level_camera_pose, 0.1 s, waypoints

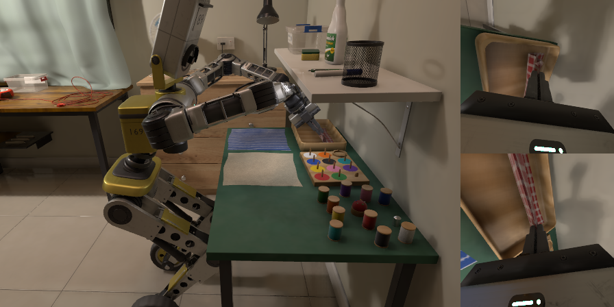R 338 420 1102, 67 74 -4, 74 -67 -4, 2. L 348 421 1291, 67 74 -4, 74 -67 -4, 2. Base. Camera 1212, -1 42 91, 100 3 0
R584605525567574496574433496002 L587605573567574496574433496002 B500500500

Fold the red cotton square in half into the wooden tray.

R580610526558581496581442496000 L582611573558581497581442495001
